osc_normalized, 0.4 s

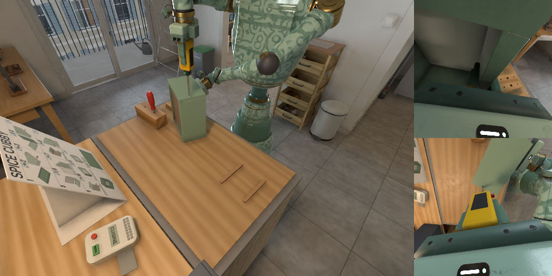R 565 -60 420, -1 -1 -100, -97 -24 1, 42. L 451 -212 140, 79 -43 -43, -48 -88 0, 16. Base. Camera 1082 458 704, -56 -46 -68, -63 77 -1

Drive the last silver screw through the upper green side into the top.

[-0.001, 0.001, -0.024, 0.000, 0.000, 0.000, 0.43, 0.000, 0.000, 0.000, 0.000, 0.000, 0.000, 1.00, 0.000, 0.000, 0.000]
